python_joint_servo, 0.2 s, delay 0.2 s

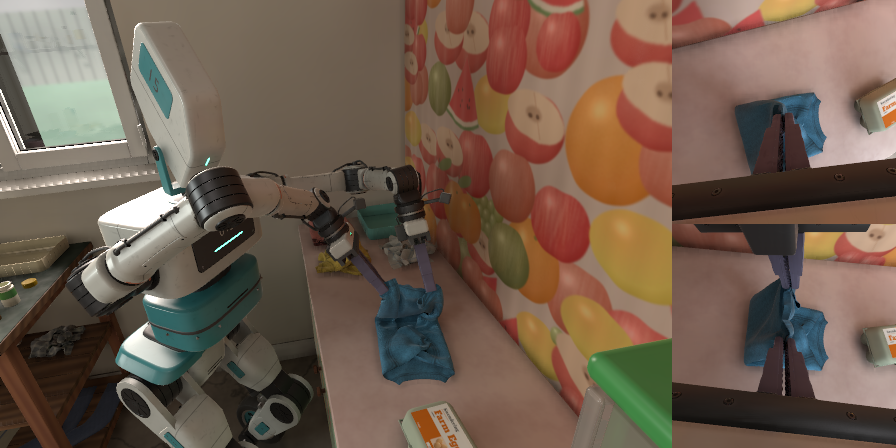R joints 125 -11 -111 94 -94 65 86, 462 137 157, 58 9 -81, 34 -93 14, 4. L joints 86 44 -72 94 82 -85 -108, 568 179 157, 31 -21 -93, 33 -89 31, 4. Torso joints 219. Base. Camera 720 -606 701, -40 81 -43, 91 41 -8
right.servo_j([2.173, -0.198, -1.931, 1.648, -1.646, 1.128, 1.498])
right.gripper.move(0.004)
left.servo_j([1.509, 0.762, -1.253, 1.648, 1.440, -1.482, -1.881])
left.gripper.move(0.004)
torso.move(0.219)
base.move(0.000, 0.000, 0.000)

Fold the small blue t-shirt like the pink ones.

right.servo_j([2.173, -0.197, -1.931, 1.649, -1.646, 1.128, 1.499])
right.gripper.move(0.000)
left.servo_j([1.509, 0.764, -1.253, 1.650, 1.438, -1.482, -1.882])
left.gripper.move(0.006)
base.move(0.000, 0.000, -0.030)
